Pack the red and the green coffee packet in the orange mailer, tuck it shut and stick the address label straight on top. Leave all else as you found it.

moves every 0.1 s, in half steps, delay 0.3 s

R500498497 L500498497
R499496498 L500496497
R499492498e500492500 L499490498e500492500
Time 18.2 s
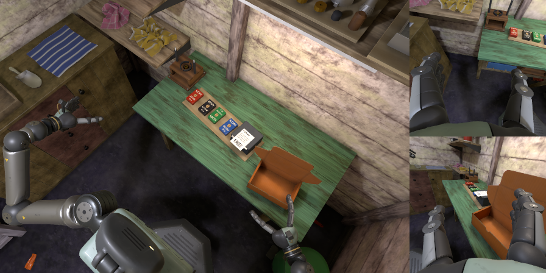C564 R560745293467507594592481534126t500425645i523574647m500574647r477574647e543785183 L364741397546555570583500445126t500576645i523426647m500426647r477426647e320742288

R499484498e500484500 L499482498e500484500
R500476497e499476498 L500476497e500476500
R500468497e500468500 L500468497e500470500
R502462499e500462500 L499460498e500462500
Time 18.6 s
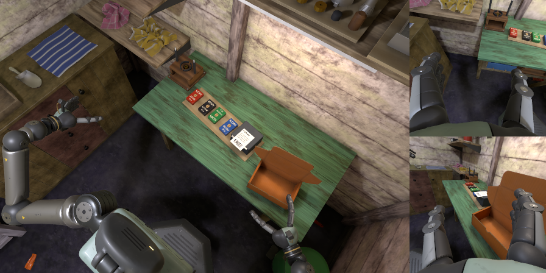C564 R560743293467507594592481534126t500425645i523574647m500574647r477574647e543783183 L364739397546555570583500445126t500576645i523426647m500426647r477426647e319741288

R500456500e501460502 L500456500e498458501
R499448498e504456502 L502448499e498454504
R500452497e503456500 L500450497e498456501
R500454497e500458500 L500454497e500456500
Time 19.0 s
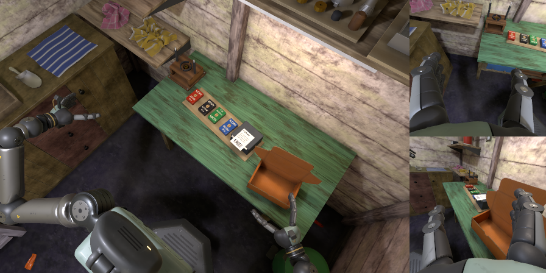C564 R560735293467507594592481534126t500425645i523574647m500574647r477574647e543775183 L364731397546555570583500445126t500576645i523426647m500426647r477426647e319733288

R500458497e500460500 L499458498e500460500
R499458498e500460500 L499458498e500460500
R499460498e500460500 L499458498e500460500
R500460497e497460500 L500460497e502460499
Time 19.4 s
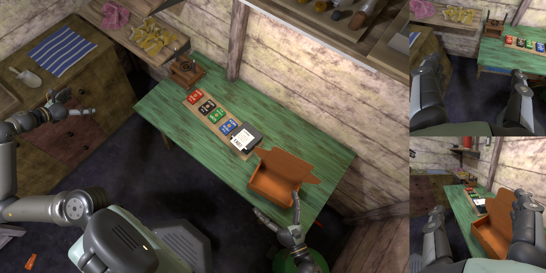C564 R560725292467507594592481534126t500425645i523574647m500574647r477574647e544766183 L364721397546555570583500445126t500576645i523426647m500426647r477426647e319723288

R500460497e497460500 L500460497e502460499
R500456497e500458500 L500456497e500458500
R499454498e503458500 L499454498e498456501
R500460500e500460500 L500460500e500460500
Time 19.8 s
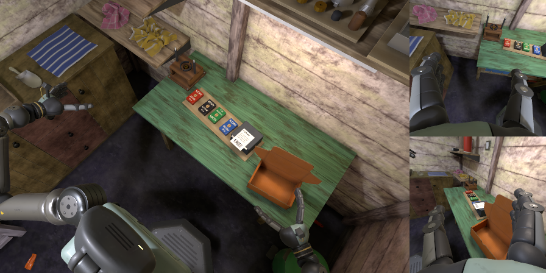C564 R560716292467507594592481534126t500425645i523574647m500574647r477574647e543757183 L364712397546555570583500445126t500576645i523426647m500426647r477426647e319714288

R502462499e498460501 L502460499e500462500
R500456497e500458500 L500456497e500458500
R500456497e500458500 L500456497e500458500
R499456498e500458500 L500454497e500458500
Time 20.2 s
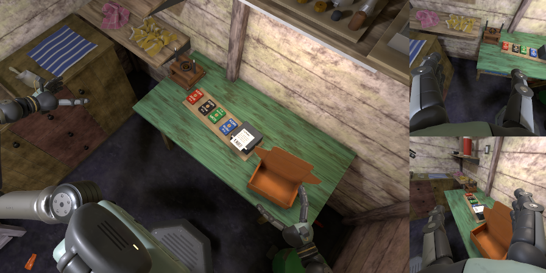C564 R560707293467507594592481534126t500425645i523574647m500574647r477574647e544748183 L364703397546555570583500445126t500576645i523426647m500426647r477426647e319705288

R499460498e499460498 L499458498e500460500
R500460497e499460498 L499460498e500460497
R500460497e500460500 L500460497e500460497
R500460497e498462501 L500460497e502462499
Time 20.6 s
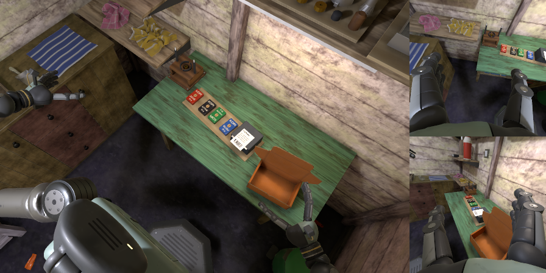C564 R560697293467507594592481534126t500425645i523574647m500574647r477574647e544739183 L364693397546555570583500445126t500576645i523426647m500426647r477426647e319695288

R499458498e498460501 L500458497e500460500
R499454498e500458500 L499454498e500458500
R500456497e502458499 L499456498e500458500
R500460497e499460498 L500460497e500460500
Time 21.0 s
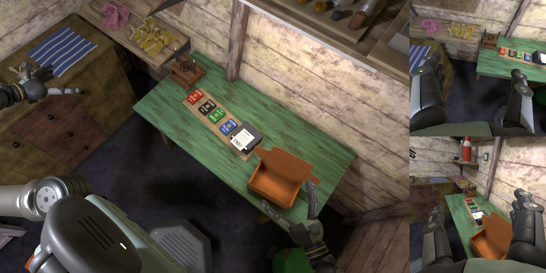C564 R560687293467507594592481534126t500425645i523574647m500574647r477574647e543730183 L364684397546555570583500445126t500576645i523426647m500426647r477426647e319687288

R500460497e499460498 L500460497e502460499
R500458497e500460500 L500456497e500460500
R500460497e500460500 L500458497e500460500
R499458498e500460500 L500458497e500460500
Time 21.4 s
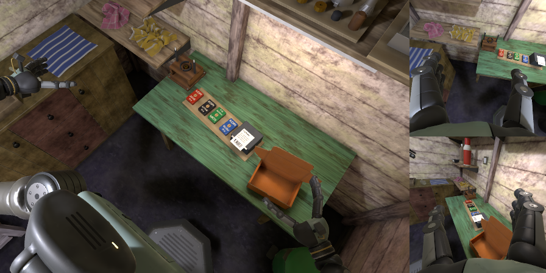C564 R560679293467507594592481534126t500425645i523574647m500574647r477574647e543720183 L364676397546555570583500445126t500576645i523426647m500426647r477426647e319677288

R499460498e500460500 L499458498e500460500
R500464497e497462500 L499462498e502462499
R500470497e493462498 L500468497e502466496
R500476497e493472498 L500476497e502474496
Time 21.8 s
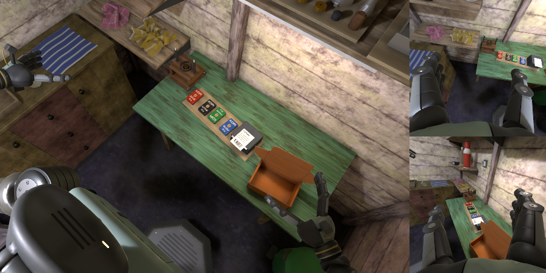C564 R560671293467507594592481534126t500425645i523574647m500574647r477574647e544712183 L364667397546555570583500445126t500576645i523426647m500426647r477426647e319669288

R499484498e497484500 L500484497e500484497
hold
hold
R500498497
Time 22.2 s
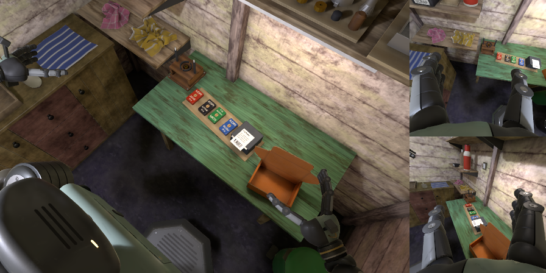C564 R560666293467507594592481534126t500425645i523574647m500574647r477574647e542706183 L364662397546555570583500445126t500576645i523426647m500426647r477426647e320663288

hold
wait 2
B507501493
B519503479
B534504464
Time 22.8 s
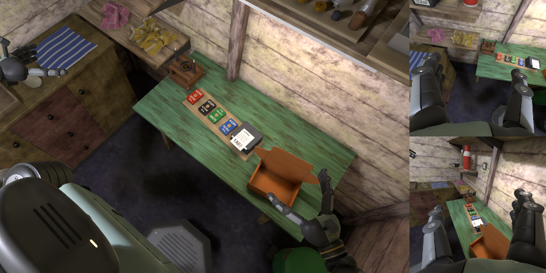C564 R560666293467507594592481534126t500425645i523574647m500574647r477574647e543705183 L364662397546555570583500445126t500576645i523426647m500426647r477426647e320663288

B545505453
B552505445
B555506442
B552505445
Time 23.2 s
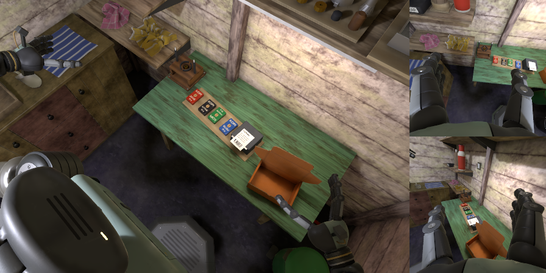C564 R570665290476507597595480525126t500425645i523574647m500574647r477574647e544705184 L386661414553554565578500437126t500576645i523426647m500426647r477426647e332663310

B545505451
B533503463
B521502477
hold
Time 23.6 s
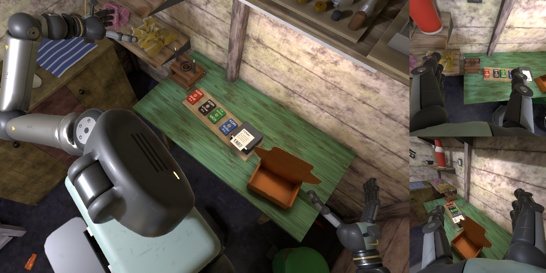C564 R593666289492507599598481509126t500425645i523574647m500574647r477574647e546705186 L431662441563555555566500425126t500576645i523426647m500426647r477426647e358663345

hold
hold
hold
hold
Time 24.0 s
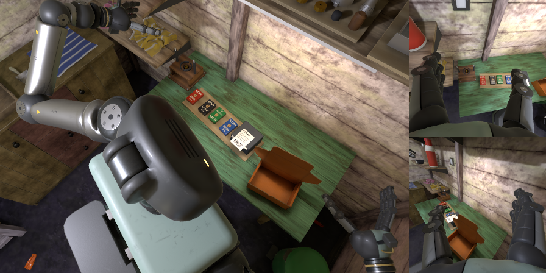C564 R597666286496507600598481505126t500425645i523574647m500574647r477574647e547706186 L441662444565555553563500422126t500576645i523426647m500426647r477426647e366663352

hold
hold
hold
hold
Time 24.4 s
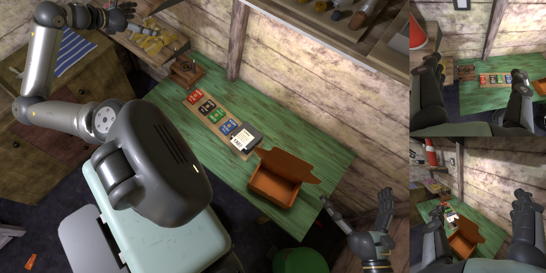C564 R596666286496507600598481505126t500425645i523574647m500574647r477574647e547705186 L441662444565555553563500422126t500576645i523426647m500426647r477426647e365663353

hold
L497488501506502506500t500497500i500503500m500503500r500503500
L498474506511506512500t500494500i500506500m500506500r500506500e492466505
L498456511519510522500t500491500i500509500m500509500r500509500e489440510
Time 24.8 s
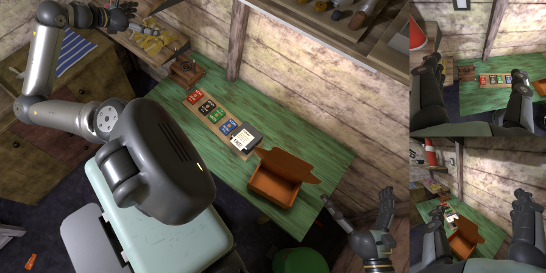C564 R596665286496507600598481505126t500425645i523574647m500574647r477574647e547705186 L441661444565555553563500422126t500576645i523426647m500426647r477426647e366663353

R501500498 L499442513527514532500t500490500i500510500m500510500r500510500e488420511
L516450513527516532500t500490500i500511500m500511500r500511500e495428516
L540470509525520528500t500492500i500511500m500511500r500511500e504450527
L568500506521522523500t500493500i500509500m500509500r500509500e512474536
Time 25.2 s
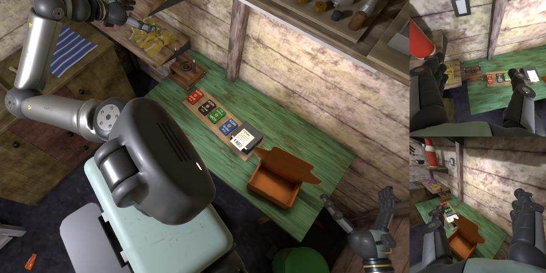C564 R596666286496507600598481505126t500425645i523574647m500574647r477574647e547705186 L440653447560557556556520420114t500567645i523435647m500435647r477435647e363651355

L588528504515522517500t500494500i500504500m500504500r500504500e518490545
L597548501510520511500t500494500i500503500m500503500r500503500e522498550
L595560500506518509500t500499500i500503500m500503500r500503500
L585570498503514507500t500503499i500501500m500501500r500501500
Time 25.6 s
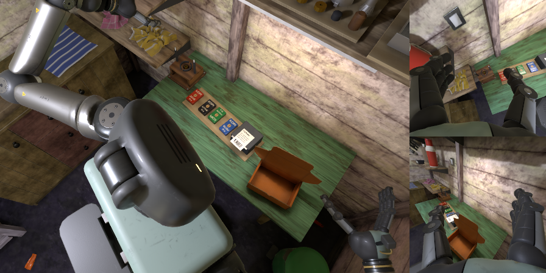C564 R596666286496507600598481505126t500425645i523574647m500574647r477574647e547705186 L454652449558559556537542417095t500559646i523446647m500446647r477446647e366643363

L576578497499510502500t500501499i500501500m500501500r500501500
L566588497496504500500t500498500
L560596499493502500500t500489500i500505500m500505500r500505500
L558600499491500499500t500497500i500500499m500500499r500500499
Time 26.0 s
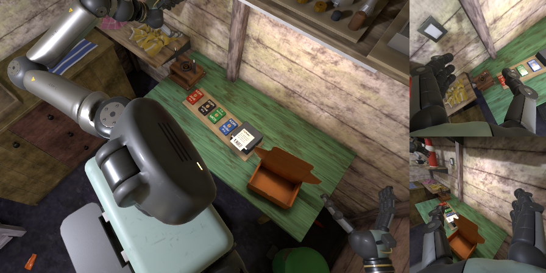C564 R597666286496507600598481505126t500425645i523574647m500574647r477574647e547706186 L474668449561561550525545414093t500558645i523448647m500448647r477448647e371643372

L557602501491500496500t500495500i500502500m500502500r500502500e529502540
L549604501489498498500t500502500i500498500m500498500r500498500e532504542
L540602500491496499500i500498500m500498500r500498500e538504541
L529604500490494501500
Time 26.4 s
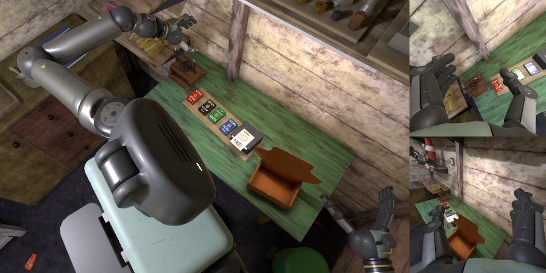C564 R597666286496507600598481505126t500425645i523574647m500574647r477574647e547706186 L487690450562564545525539411085t500553645i523449646m500449646r477449646e377642381

L517606499490492501500
L503610499489488502500
L493610500491486503500
L483610501490484505500
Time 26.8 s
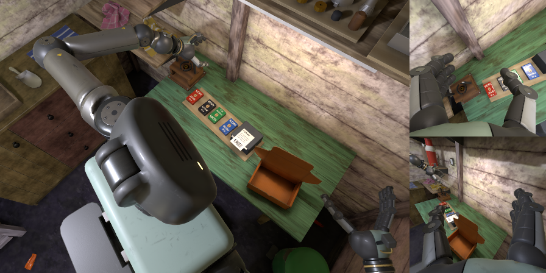C564 R597666286496507600598481505126t500425645i523574647m500574647r477574647e547705186 L495714450560568543528532409088t500554645i523448646m500448646r477448646e385642390

L474612500487482506500
L469612499488482507500
L471606500490482505500
L479572499492488505500
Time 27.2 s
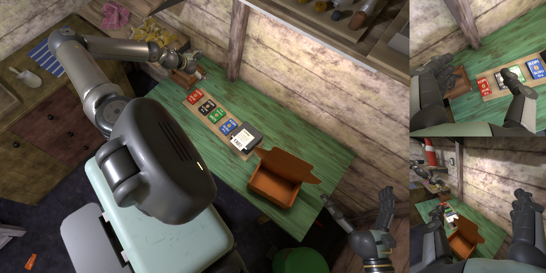C564 R597666286496507600598481505126t500425645i523574647m500574647r477574647e547705186 L492739451552574543538525411088t500554645i523448646m500448646r477448646e394642398

L489536498496494502500
L493520496499496502500
L493516496499496502500
L494518498497496501500
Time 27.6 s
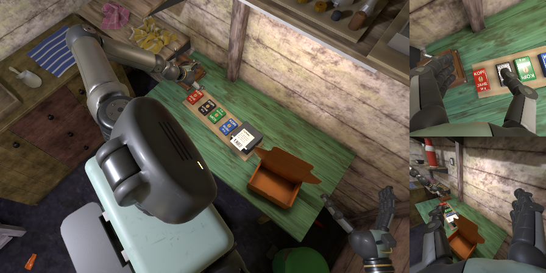C564 R597666286496507600598481505126t500425645i523574647m500574647r477574647e547705186 L487756451546578543545521413088t500554645i523448646m500448646r477448646e403645403

L494518501497496501500
L496520500e511510502
L496520500499498502500e506516499
L493520496496496502500e502520497
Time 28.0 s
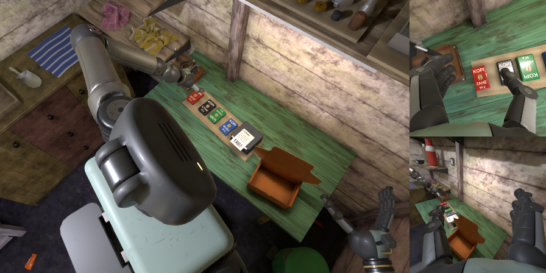C564 R597666286496507600598481505126t500425645i523574647m500574647r477574647e547705186 L486760451544579543548520414088t500554645i523448646m500448646r477448646e406646404

L492518497e501518498
L491524499499496502500e504522498
L494530498497494501500e505534496
L488542497495492504500e502534494
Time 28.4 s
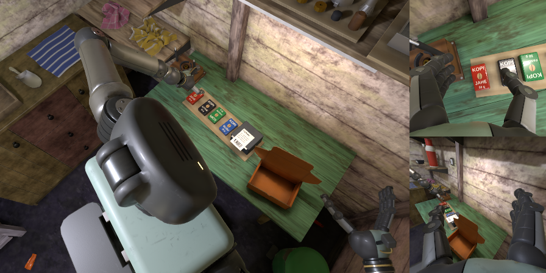C564 R597666286496507600598481505126t500425645i523574647m500574647r477574647e547706186 L485765451542580542549519415088t500554645i523448646m500448646r477448646e406650404

L487544499495492504500e506540494
L488540500496492502500e506536494
L487540499496494502500e506534494
L489534498497494501500e506532494
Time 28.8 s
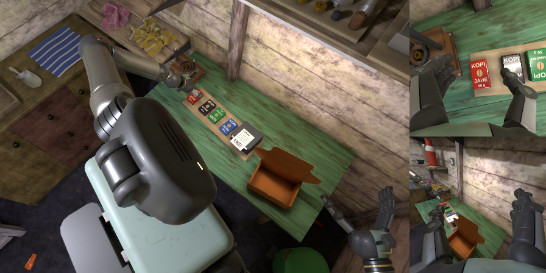C564 R597666286496507600598481505126t500425645i523574647m500574647r477574647e547705186 L483773451539582542553517417088t500554645i523448646m500448646r477448646e407657403

L492524497497494501500e505522496
L496512500e502512497
Le499506497
hold
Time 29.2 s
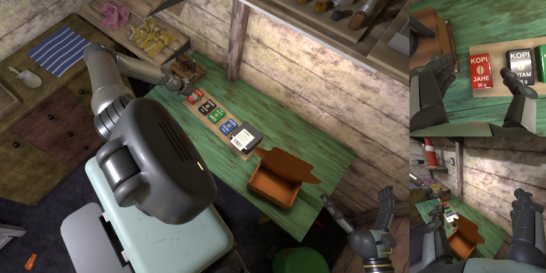C564 R597666286496507600598481505126t500425645i523574647m500574647r477574647e547706186 L481781451536584541557515419088t500554645i523448646m500448646r477448646e408663402

hold
L499498497
hold
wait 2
L499496497
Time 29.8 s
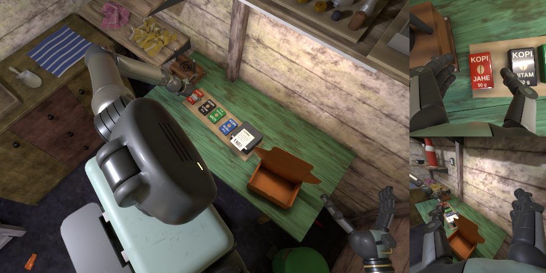C564 R597666286496507600598481505126t500425645i523574647m500574647r477574647e547706186 L481782451536584541557515419088t500554645i523448646m500448646r477448646e408664402

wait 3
L503506499t500496499i500504500m500504500r500504500
L508516498500498500500t500492499i500507500m500507500r500507500
L508528498t500489499i500511500m500511500r500511500
L504534498t500490500i500512500m500512500r500512500
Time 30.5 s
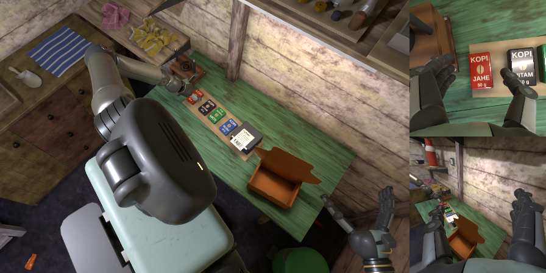C564 R597666286496507600598481505126t500425645i523574647m500574647r477574647e547706186 L481782451536584541557515419087t500553645i523448646m500448646r477448646e408665402

L499530497i500512500m500512500r500512500
L499524497t500495500i500512500m500512500r500512500
L499512497t500495500i500511500m500511500r500511500
Lt500493500i500505500m500505500r500505500
